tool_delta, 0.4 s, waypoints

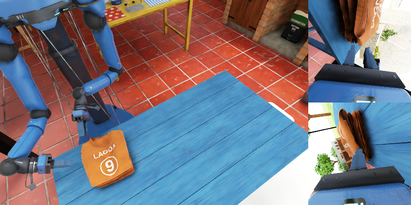R -463 802 282, 86 47 20, -46 88 -10, 0. L -431 799 432, 14 44 -89, 6 -90 -43, 28. Base. Camera 1676, -6 79 61, 100 7 0

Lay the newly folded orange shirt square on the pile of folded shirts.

R500500500500500500500 L507494503 B500500500
